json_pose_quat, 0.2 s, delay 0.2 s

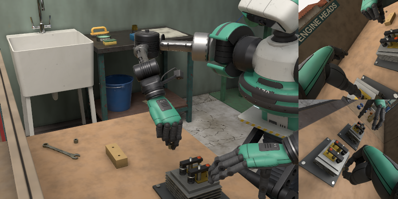R 461 -80 939, 0 0 -100, 15 99 0, 2, tips 15 35 124, 16 60 125, 7 45 62, -10 43 56, -22 42 51. L 503 189 966, 24 -25 -94, -57 75 -35, 96, tips 15 12 123, 21 -106 124, 4 -106 125, -13 -107 122, -28 -104 102. Base. Camera 1060 577 1441, -58 -72 -38, -78 63 -2
{"right": {"position": [0.461, -0.080, 0.939], "rotation": [0.002, 0.074, 0.997, -0.002], "gripper": 0.002, "thumb": [0.015, 0.035, 0.124], "index": [0.016, 0.060, 0.125], "middle": [0.007, 0.045, 0.062], "ring": [-0.010, 0.043, 0.056], "little": [-0.022, 0.042, 0.051]}, "left": {"position": [0.503, 0.189, 0.966], "rotation": [0.074, -0.317, 0.931, -0.162], "gripper": 0.096, "thumb": [0.015, 0.012, 0.123], "index": [0.021, -0.106, 0.124], "middle": [0.004, -0.106, 0.125], "ring": [-0.013, -0.107, 0.122], "little": [-0.028, -0.104, 0.102]}, "base": [0.000, 0.000, 0.000]}

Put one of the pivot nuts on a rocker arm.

{"right": {"position": [0.437, -0.027, 0.934], "rotation": [0.001, 0.062, 0.998, 0.002], "gripper": 0.000, "thumb": [0.016, 0.045, 0.121], "index": [0.018, 0.050, 0.122], "middle": [0.007, 0.044, 0.063], "little": [-0.021, 0.042, 0.051]}, "left": {"position": [0.503, 0.189, 0.965], "rotation": [0.073, -0.317, 0.932, -0.162]}}
